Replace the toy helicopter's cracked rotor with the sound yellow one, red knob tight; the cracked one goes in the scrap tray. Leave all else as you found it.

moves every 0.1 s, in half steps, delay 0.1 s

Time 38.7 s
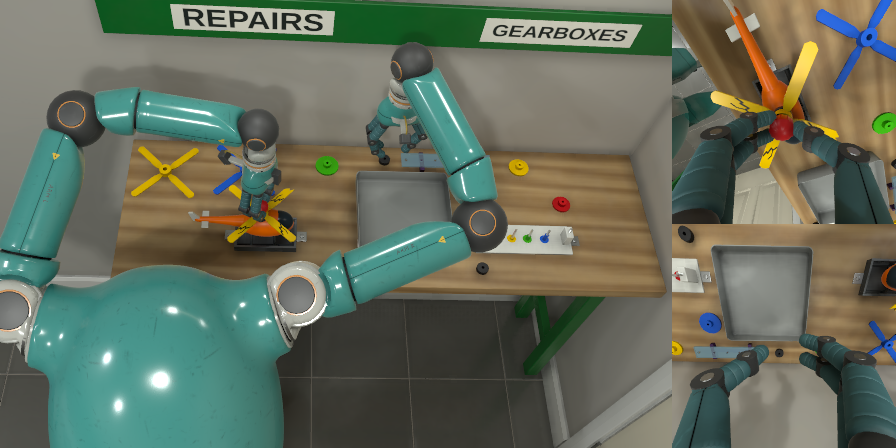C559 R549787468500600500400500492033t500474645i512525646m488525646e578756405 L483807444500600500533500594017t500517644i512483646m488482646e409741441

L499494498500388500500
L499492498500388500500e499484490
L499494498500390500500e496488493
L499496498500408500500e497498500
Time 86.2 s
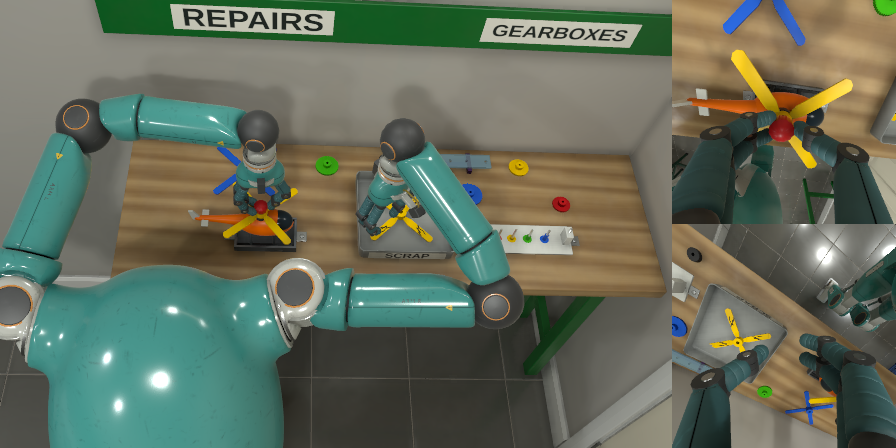C559 R543788427500600500420500439034t500474646i512525647m488525647e582764374 L484808445500600500600500500017t500517645i512484645m488482646e409752446

L500500500500608500500
L499500498500606500500
L499500498500606500500i500513496m500517493
L499500498500606500500
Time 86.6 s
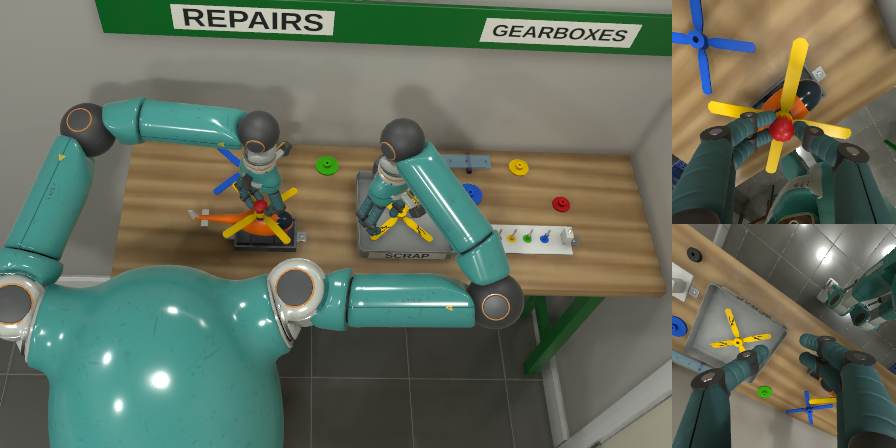C559 R543788427500600500420500439034t500474646i512525647m488525647e582764374 L484808444500600500569500427017t500517645i512484645m488482646e409756447

L499502498500606500500
L499502498500606500500
L497500500500606500500
L497500500500608500500
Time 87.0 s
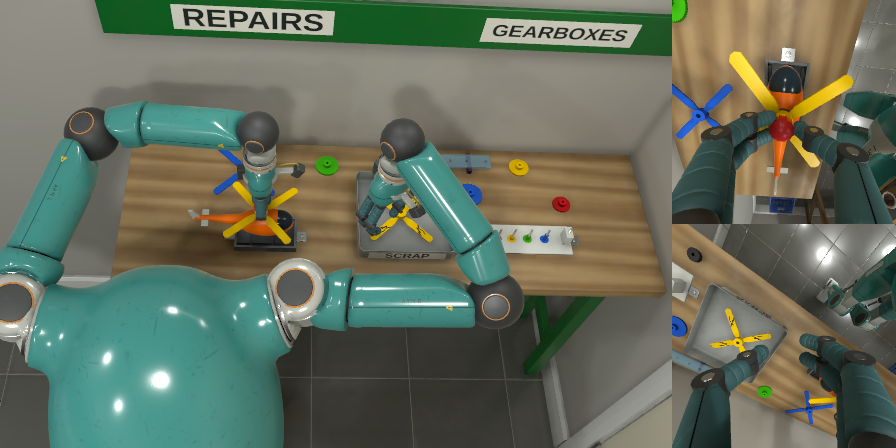C559 R543788427500600500420500439034t500474646i512525647m488525647e582764374 L483808444500600500495500400017t500517645i512484646m488482646e410760448

L497500500502608499500
L497500500500606500500
L497500500501598502500
L498500501501562502500
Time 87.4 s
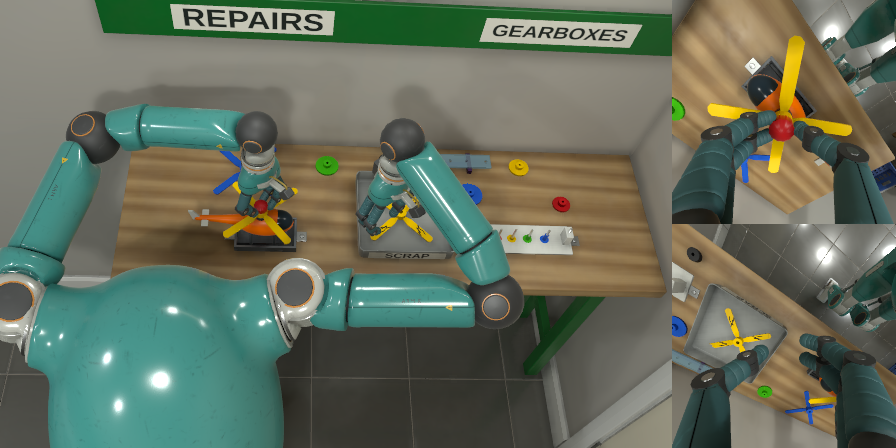C559 R543788427500600500420500439034t500474646i512525647m488525647e582764374 L483808444500600500425500434017t500517645i512483646m488482646e410764449

L498500501500524500500
hold
hold
L500500500500498500500t500485494i500510497m500513495
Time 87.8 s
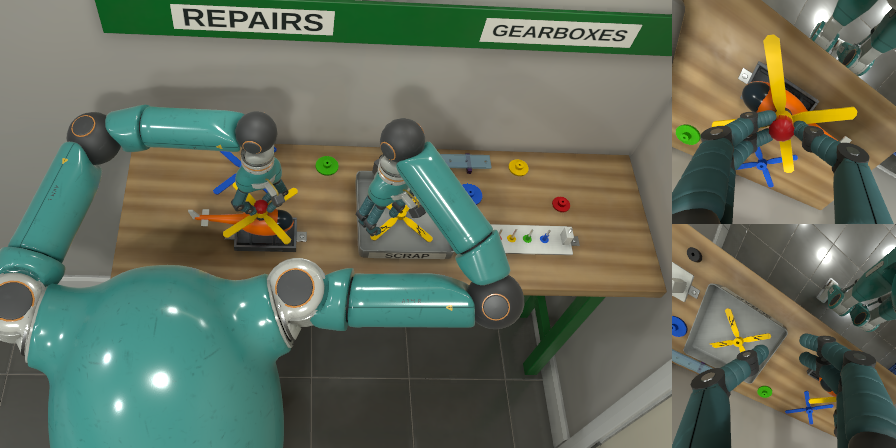C559 R543788427500600500420500439034t500474646i512525647m488525647e582764374 L483808444500600500414500450017t500517645i512483646m488482646e410765449

Lt500495498i500503499m500505499
L500500500500496500500t500501500i500499500m500499500
L500500500500484500500t500502500i500498500m500498500
L500500500500448500500t500503500i500497500m500497500e500484497
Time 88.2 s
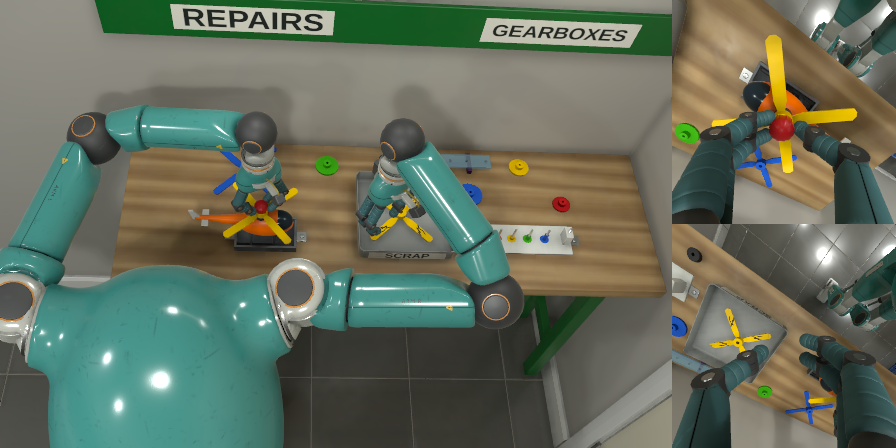C559 R543788427500600500420500439034t500474646i512525647m488525647e582764374 L483808444500600500415500447021t500519645i512482646m488480647e410764449

L500500500500412500500t500504500i500496500m500497500
L501498502500396500500t500505500i500494500m500497500
L503500500499392498500t500504500
L503500500499392498500t500503500i500497500m500498500
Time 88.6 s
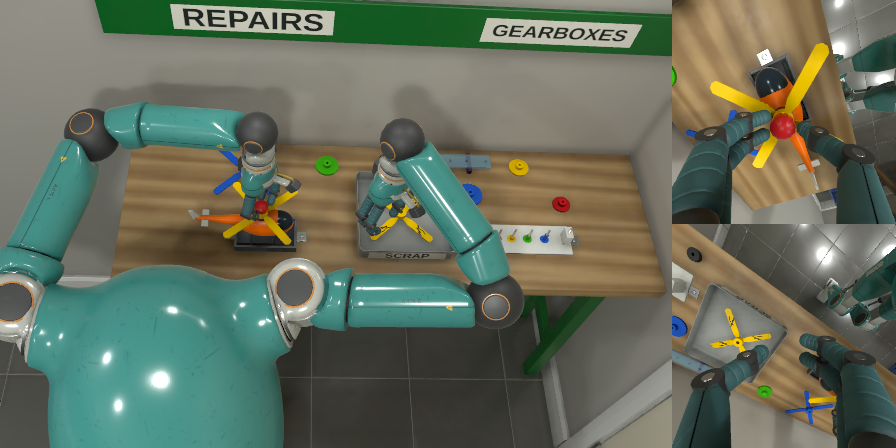C559 R543788427500600500420500439034t500474646i512525647m488525647e582763374 L483808444500600500465500406030t500524645i512477646m488476647e410761449

L503500500500392500500
L503500500500390500500
L503500500499390498500
L501500502499392498500
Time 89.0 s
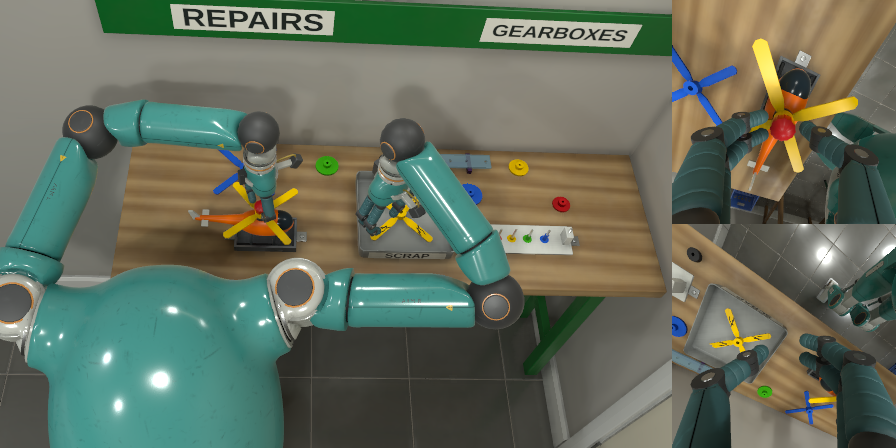C559 R543788427500600500420500439034t500474646i512525647m488525647e582763374 L484808444500600500546500411033t500526645i512475646m488475647e410759448

L500500503500392500500
L500500503500392500500e499476493
L500498503500392500500
L498498501499392498500
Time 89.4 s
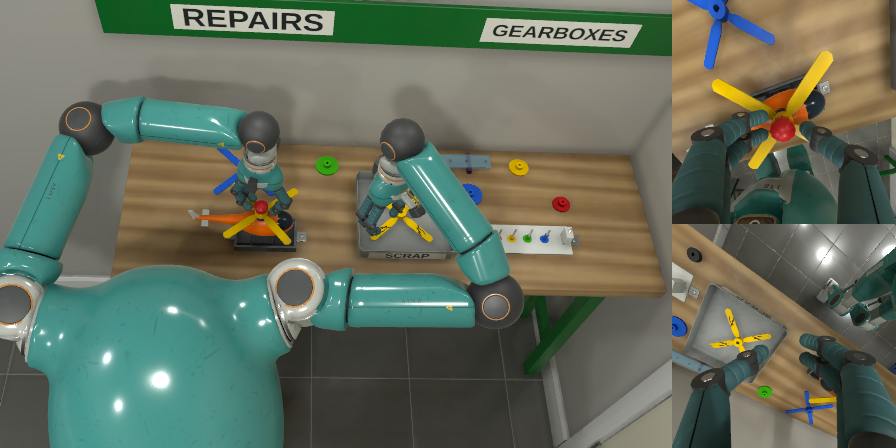C559 R543788427500600500420500439034t500474646i512525647m488525647e582764374 L484808444500600500596500473034t500526645i512475646m488475647e409755447

L498500501499392498500
L498502501500392500500
L498500501500392500500
L498500501500392500500
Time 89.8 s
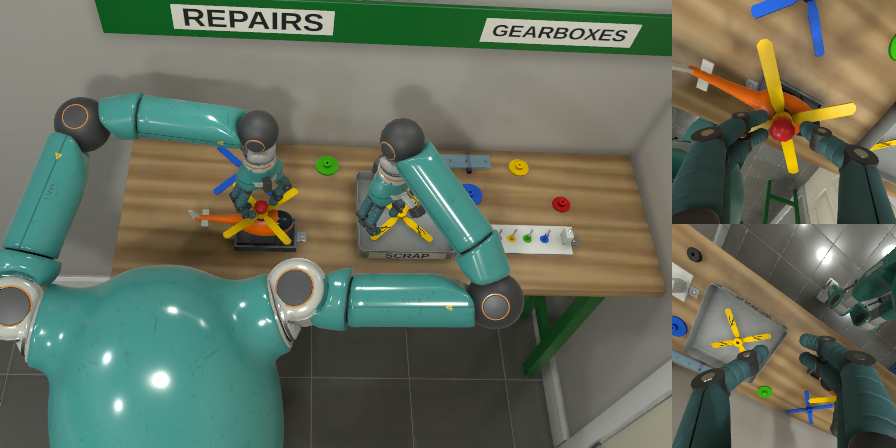C559 R543788427500600500420500439034t500474646i512525647m488525647e582764374 L483808445500600500585500552034t500526645i512475646m488475647e409750446

L497500500499390498500e501472489
L499498498499390498500
L497498500500392500500
L497500500498392501500
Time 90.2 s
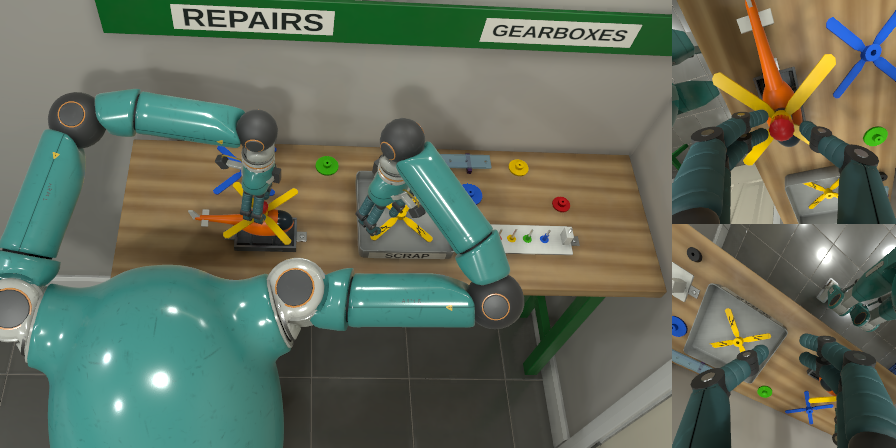C559 R543788427500600500420500439034t500474646i512525647m488525647e582764374 L483808445500600500519500598034t500526645i512475646m488475647e408745443

L499500498499392498500
L499500498500392500500
L497500497500396500500
L500500497500420500500e504474483
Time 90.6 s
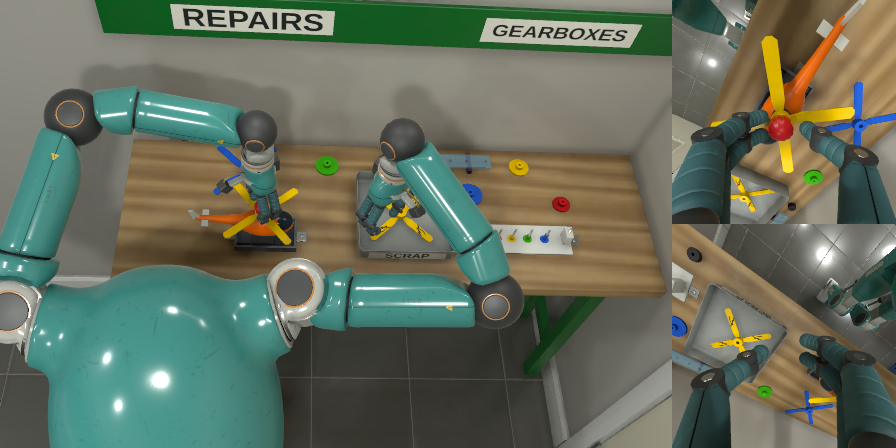C559 R543788427500600500420500439034t500474646i512525647m488525647e582764374 L482808445500600500442500581034t500526645i512475646m488475647e409739440

L500500500500448500500
L500500500500474500500
hold
hold
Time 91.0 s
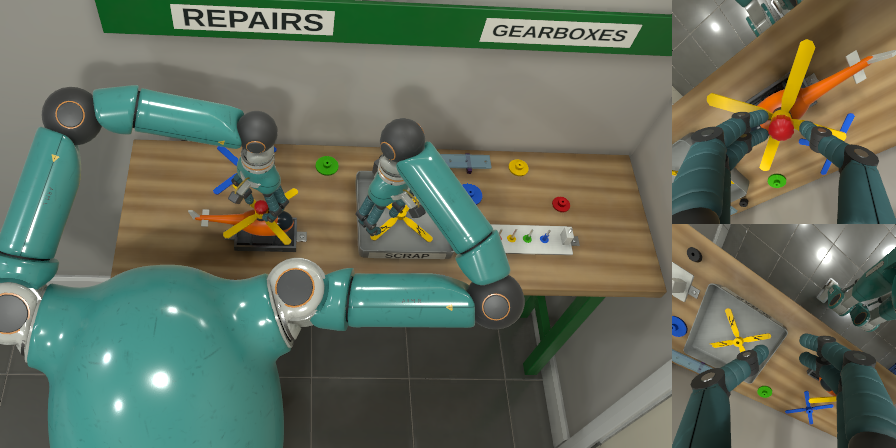C559 R543788427500600500420500439034t500474646i512525647m488525647e582763374 L482808444500600500418499557034t500526645i512475646m488475647e409735438

hold
Lt500493500i500508500m500509500
L500500500499500498500t500489500i500512500m500512500
Lt500489500i500512500m500511500
L501500502500502500500t500497499i500502499m500504498
L500502503500504500500t500487493i500508495m500512494
